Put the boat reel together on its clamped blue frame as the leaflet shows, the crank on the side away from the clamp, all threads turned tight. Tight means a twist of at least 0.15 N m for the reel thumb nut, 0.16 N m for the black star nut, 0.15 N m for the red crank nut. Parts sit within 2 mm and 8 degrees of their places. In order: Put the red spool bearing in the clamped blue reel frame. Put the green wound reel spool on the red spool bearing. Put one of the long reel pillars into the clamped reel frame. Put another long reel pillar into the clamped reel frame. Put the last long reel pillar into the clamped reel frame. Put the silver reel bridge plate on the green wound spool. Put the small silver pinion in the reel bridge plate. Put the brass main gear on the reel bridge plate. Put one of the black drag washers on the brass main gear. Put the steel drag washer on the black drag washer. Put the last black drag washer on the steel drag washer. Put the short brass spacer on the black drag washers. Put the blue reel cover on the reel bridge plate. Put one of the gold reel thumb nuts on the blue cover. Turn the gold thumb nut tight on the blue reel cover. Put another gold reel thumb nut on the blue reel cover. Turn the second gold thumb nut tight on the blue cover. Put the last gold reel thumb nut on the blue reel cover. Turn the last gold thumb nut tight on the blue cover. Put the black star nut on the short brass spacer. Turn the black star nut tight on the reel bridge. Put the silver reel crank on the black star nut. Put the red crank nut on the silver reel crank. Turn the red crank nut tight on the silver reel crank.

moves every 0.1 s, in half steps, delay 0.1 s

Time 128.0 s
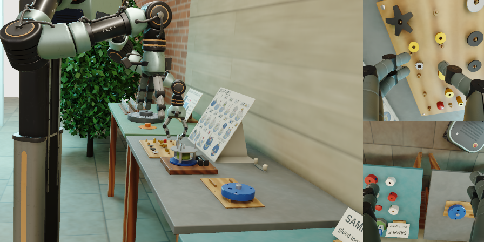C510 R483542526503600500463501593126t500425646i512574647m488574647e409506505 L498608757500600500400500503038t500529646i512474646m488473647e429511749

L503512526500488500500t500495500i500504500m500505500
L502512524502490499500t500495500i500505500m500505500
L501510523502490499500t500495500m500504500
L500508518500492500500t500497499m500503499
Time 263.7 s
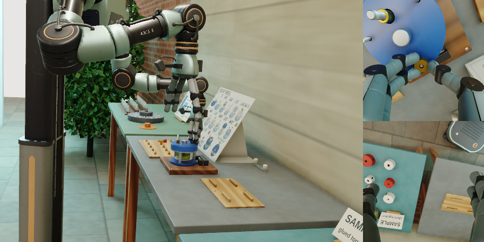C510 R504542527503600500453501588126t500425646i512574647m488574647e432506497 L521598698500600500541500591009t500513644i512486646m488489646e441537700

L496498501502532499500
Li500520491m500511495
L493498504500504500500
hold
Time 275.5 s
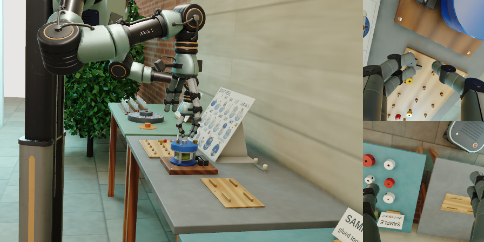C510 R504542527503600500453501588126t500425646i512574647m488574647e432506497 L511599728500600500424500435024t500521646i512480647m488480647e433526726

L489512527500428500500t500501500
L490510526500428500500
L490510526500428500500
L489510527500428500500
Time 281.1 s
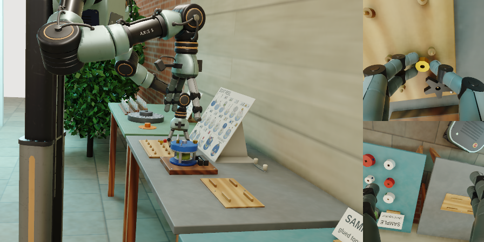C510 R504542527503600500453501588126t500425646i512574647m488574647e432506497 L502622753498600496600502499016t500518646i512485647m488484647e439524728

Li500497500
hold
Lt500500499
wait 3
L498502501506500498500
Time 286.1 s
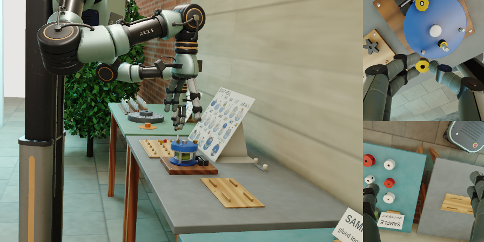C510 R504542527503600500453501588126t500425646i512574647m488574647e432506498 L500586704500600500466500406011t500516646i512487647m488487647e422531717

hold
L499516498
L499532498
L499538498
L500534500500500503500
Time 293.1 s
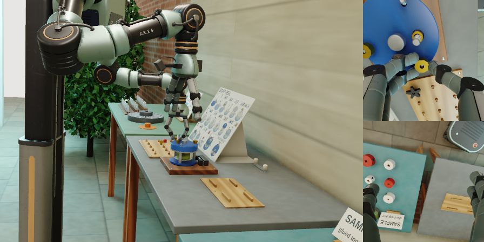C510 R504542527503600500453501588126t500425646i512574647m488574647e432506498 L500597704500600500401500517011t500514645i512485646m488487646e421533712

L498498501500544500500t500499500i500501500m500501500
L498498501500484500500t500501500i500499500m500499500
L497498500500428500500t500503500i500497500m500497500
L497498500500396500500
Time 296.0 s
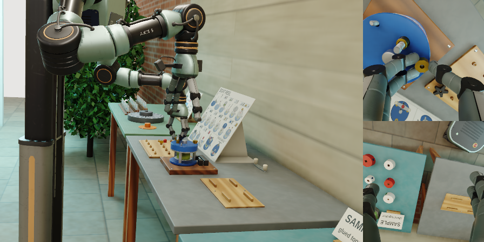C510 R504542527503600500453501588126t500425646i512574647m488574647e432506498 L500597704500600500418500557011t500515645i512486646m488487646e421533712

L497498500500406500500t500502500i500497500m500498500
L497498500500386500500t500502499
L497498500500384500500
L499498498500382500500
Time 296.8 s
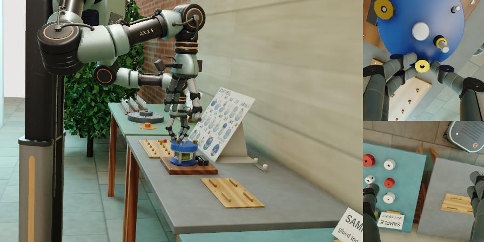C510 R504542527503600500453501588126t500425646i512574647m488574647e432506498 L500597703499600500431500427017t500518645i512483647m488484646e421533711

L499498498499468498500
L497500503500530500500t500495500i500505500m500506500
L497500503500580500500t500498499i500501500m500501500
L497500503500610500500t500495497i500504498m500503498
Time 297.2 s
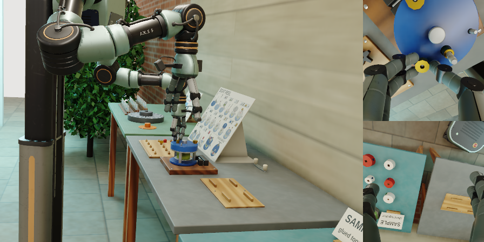C510 R504542527503600500453501588126t500425646i512574647m488574647e432506498 L500597703500600500454500411013t500516646i512486647m488486647e421533711

L497498503500618500500t500492496i500506497m500504497
L497498503500618500500t500490496i500507497m500506498
L497498503500618500500t500491497i500507497
L497498503500620500500
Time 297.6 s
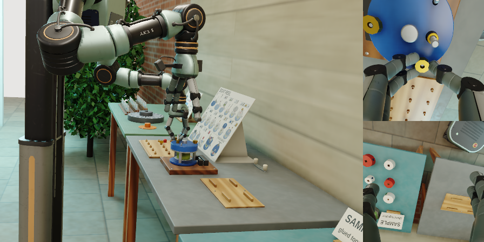C510 R504542527503600500453501588126t500425646i512574647m488574647e432506498 L500597703500600500404500471011t500515645i512486647m488487646e421533711

L498498504500620500500t500492497
L500498503500602500500t500495498i500505498m500504498
L498498501t500499500i500501500m500501500
L497498500500494500500t500501500i500499500m500499500
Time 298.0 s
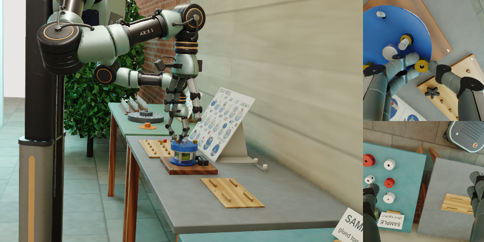C510 R504542527503600500453501588126t500425646i512574647m488574647e432506497 L500597704500600500413500550011t500515645i512486647m488487647e421533712

L497498500500436500500t500503500i500498500m500497500
L497498500500400500500t500503500i500497500m500497500
L497498500500386500500
L499498498500382500500
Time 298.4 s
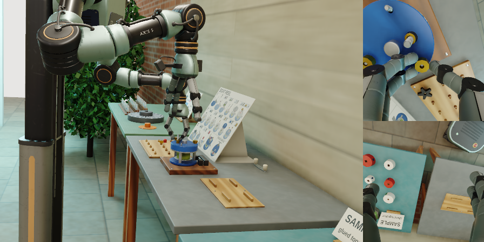C510 R504542527503600500453501588126t500425646i512574647m488574647e432506497 L500597704500600500402500519016t500517646i512484647m488484647e421533711

L499498498500380500500m500498500
L499500498500382500500
L500500500502382499500
L500498500502386499500t500497500i500503500m500503500
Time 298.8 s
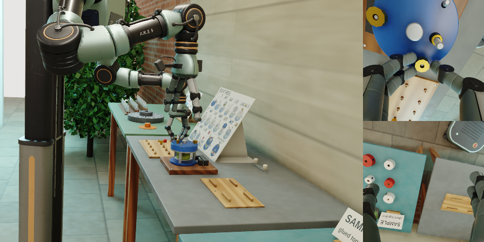C510 R504542527503600500453501588126t500425646i512574647m488574647e432506498 L500597703499600500420499440019t500518646i512482647m488482647e421533711

L500498500499426498500t500494500i500506500m500506500
L498498501499480498500
L497500503500542500500t500500499i500506500m500506500
L497500503500588500500t500497499i500502499m500502499
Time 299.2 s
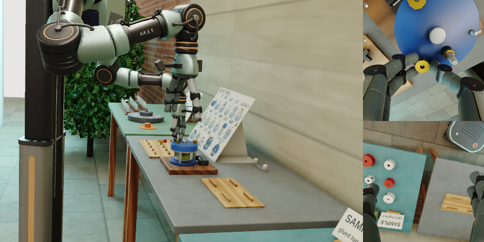C510 R504542527503600500453501588126t500425646i512574647m488574647e432506498 L500597703500600500460500408013t500516646i512485647m488486647e421533711

L497500503500612500500t500493497i500504498m500503498
L497500503500618500500t500489497i500506497m500504498
L497498503500618500500t500488496i500508497m500505498
L497498503500618500500t500490496
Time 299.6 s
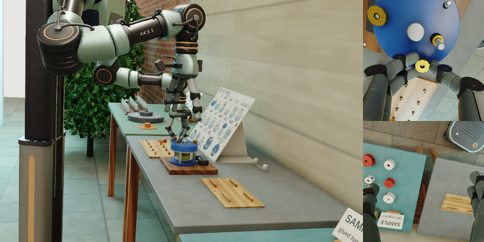C510 R504542527503600500453501588126t500425646i512574647m488574647e432506498 L500597703500600500410500456012t500515646i512486647m488488646e421533711

L500498503500620500500i500509497m500506498
L500498503500620500500
L498498501500592500500t500495498i500505498m500503499
L498498501500540500500t500499500i500501500m500501500
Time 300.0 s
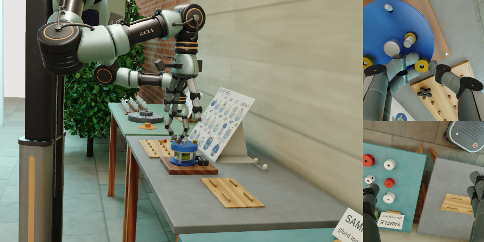C510 R504542527503600500453501588126t500425646i512574647m488574647e432506498 L500597704500600500408500539011t500514646i512486647m488488646e421533712

L497498500500482500500t500501500i500499500m500498500
L497498500500428500500t500503500i500497500m500497500
L497498500500396500500t500503500i500496500m500496500
L499500498500384500500t500503500
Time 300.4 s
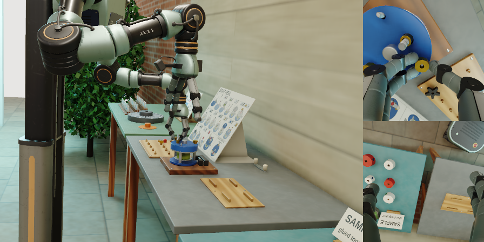C510 R504542527503600500453501588126t500425646i512574647m488574647e432506498 L500597704500600500406500535015t500517646i512484647m488485647e421533711

L499500498500382500500
L499498498500380500500i500500499
L499498498500382500500
L500498500502380499500m500499500
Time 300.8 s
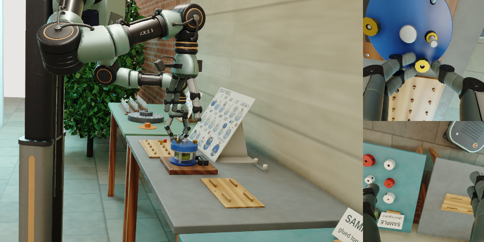C510 R504542527503600500453501588126t500425646i512574647m488574647e432506498 L500597703499600500411499455020t500519646i512481647m488483647e421533711

L500500500502390499500t500494500i500505500m500505500
L500498500499434498500
L497498500499494498500t500494499i500505500m500506499
L497498503500554500500t500499499i500505500m500501499
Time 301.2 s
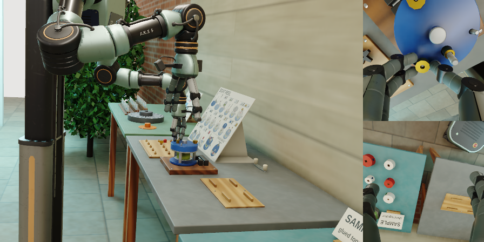C510 R504542527503600500453501588126t500425646i512574647m488574647e432506498 L500597703500600500462500408014t500516646i512484647m488485647e421534711

L497500503500596500500t500497499i500501500m500502500
L497498503500614500500t500494498i500504499m500504499
L497498503500616500500t500490496i500505497m500506498
L497500503500618500500t500488496i500507497m500507497
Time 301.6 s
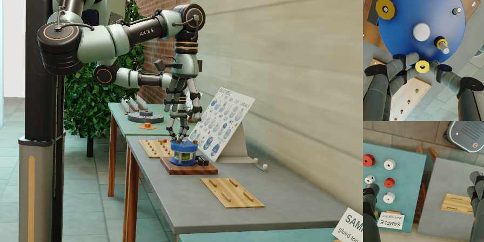C510 R504542527503600500453501588126t500425646i512574647m488574647e432506498 L500597703500600500419500442013t500516646i512486647m488486647e421533711

L498500504500620500500t500489496
L498498504500620500500
L498498504500618500500t500491497
L500498503500584500500t500496499i500503499m500503499
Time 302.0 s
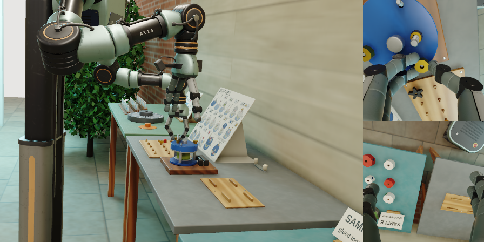C510 R504542527503600500453501588126t500425646i512574647m488574647e432506498 L500597704500600500402500522011t500514646i512486647m488487647e421533711

L498498501500530500500t500501500i500501500m500501500
L498498501500470500500t500502500i500499500m500498500
L497498500500420500500t500503500i500497500m500497500
L497500500500392500500t500503500i500496500m500496500
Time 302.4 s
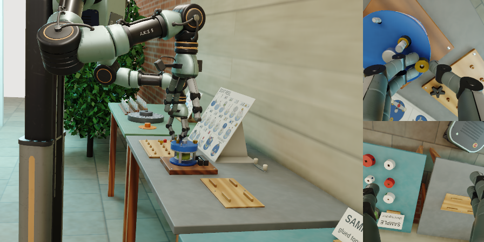C510 R504542527503600500453501588126t500425646i512574647m488574647e432506498 L500597704500600500412500547014t500516646i512485647m488486647e421533711

L497500500500382500500
L499500498500380500500t500502500m500498500
L499498498500380500500
L499498498500380500500t500500499i500500499
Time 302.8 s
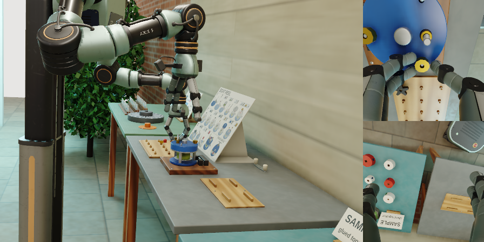C510 R504542527503600500453501588126t500425646i512574647m488574647e432506498 L500597704499600500405500470020t500519646i512482647m488482647e421533711

L500498500502380499500
L500498500502400499500t500493500i500506500m500506500
Lt500495500i500504500
L498498501499504498500t500495500i500504500
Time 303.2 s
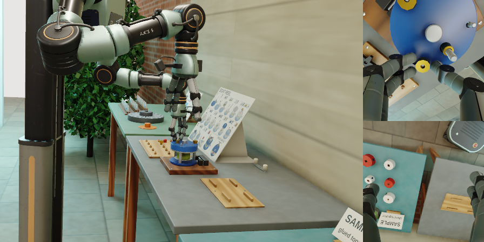C510 R504542527503600500453501588126t500425646i512574647m488574647e432506498 L500597703500600500456500410019t500518646i512482646m488483647e421534711

L498500501499562498500t500501499i500501500m500506500
L497500503500600500500t500496498i500502499m500502499
L497500503500616500500t500492497i500505498m500504498
L498498501500618500500t500490497i500506498m500504498
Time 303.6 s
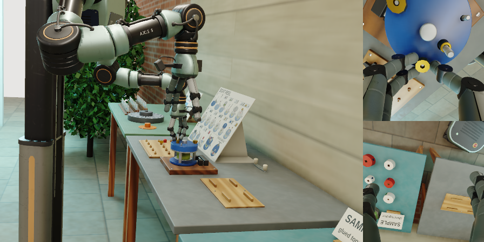C510 R503542527503600500453501588126t500425646i512574647m488574647e432506498 L500597703500600500430500429013t500517646i512485647m488488647e421533711

L498498501500620500500t500490497i500507498m500504498
L498498501500618500500i500508498m500505498
L498498501500618500500
L498498501500614500500i500508497
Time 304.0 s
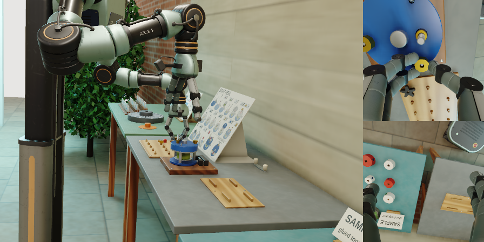C510 R504542527503600500453501588126t500425646i512574647m488574647e432506498 L500597704500600500400500505010t500514646i512485647m488488646e421533711

L498498501500580500500
L497498500500538500500
Lt500493497i500507497m500504498
hold
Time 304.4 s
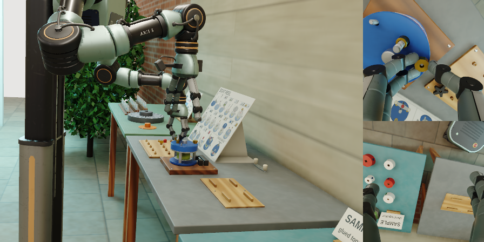C510 R504542527503600500453501588126t500425646i512574647m488574647e432506498 L500597704500600500419500558010t500514646i512485647m488488646e421533712

Li500506498
L497498500500494500500t500497499i500503499m500502499
L497498500500484500500t500501500i500499500m500499500
L496498498500450500500t500502500i500498500m500498500
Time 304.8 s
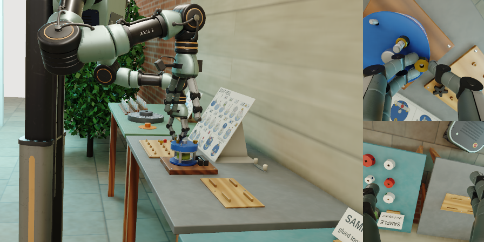C510 R504542527503600500453501588126t500425646i512574647m488574647e432506497 L500597704500600500417500556011t500514646i512485647m488488646e421533712

L497498497500412500500t500503500i500497500m500497500
L499498498500388500500t500503500i500497500m500497500
L499498498500382500500
L497500500500380500500t500502500i500499500m500498500
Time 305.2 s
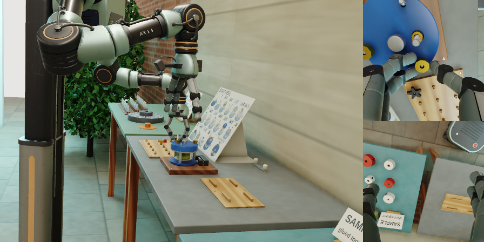C510 R504542527503600500453501588126t500425646i512574647m488574647e432506497 L500597704500600500400500497018t500518646i512482647m488484647e421533711

L500500500500380500500i500501500
L500498500500384500500i500501500
L500498500500382500500m500499500
L500498500502408499500t500494500i500505500m500505500
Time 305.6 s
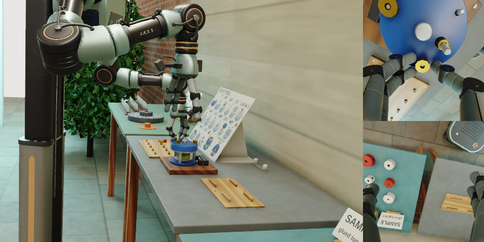C510 R504542527503600500453501588126t500425646i512574647m488574647e432506498 L500597703499600500436500423020t500519646i512482647m488483647e421534711

L500498500502458499500i500505500
L497498500499516498500t500494500i500505500m500505500
L497498503499572498500t500500499i500506500m500505500
L497500503500604500500t500497498i500502499m500502499
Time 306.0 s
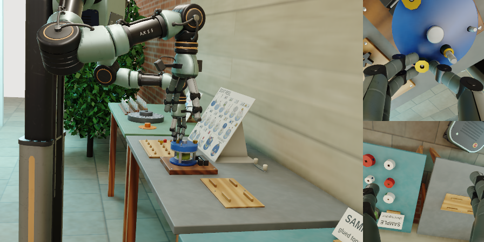C510 R504542527503600500453501588126t500425646i512574647m488574647e432506498 L500597703500600500450500413013t500516646i512485647m488486647e421534711

L497500503500616500500t500493497i500504498m500504498
L497500503500616500500t500489496i500506497m500505497
L497498503500620500500t500489496i500507497m500506498
L497498503500620500500
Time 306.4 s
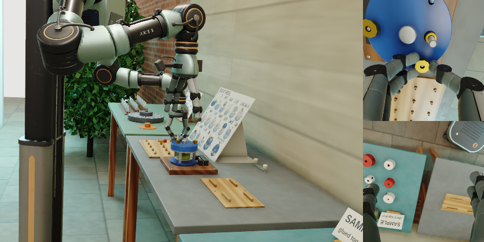C510 R504542527503600500453501588126t500425646i512574647m488574647e432506498 L500597703500600500403500477011t500515645i512486647m488487646e421533711

L498498504500618500500
L498498504500608500500t500493497i500505498m500505498
L500498503500566500500t500498499i500502499m500502499
L498498501500506500500t500501500i500499500m500499500
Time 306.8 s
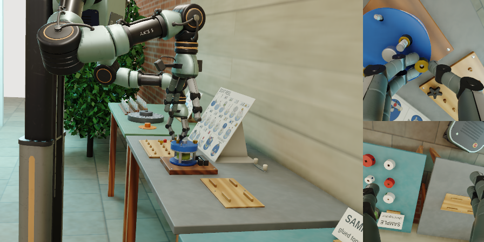C510 R504542527503600500453501588126t500425646i512574647m488574647e432506498 L500597704500600500415500553011t500514645i512485647m488487647e421533712

L497498500500448500500t500502500i500498500m500498500
L497498500500406500500t500503500i500497500m500497500
L497500500500386500500t500503500i500497500m500497500
L499500498500382500500
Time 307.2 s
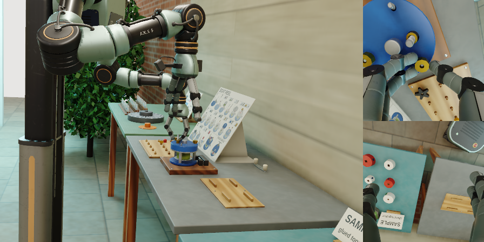C510 R504542527503600500453501588126t500425646i512574647m488574647e432506498 L500597704500600500401500513017t500517646i512483647m488484647e421533711

L499498498500382500500i500499500
L499498498500380500500
L499498498500380500500
L500498500500382500500t500499500i500501500m500501500
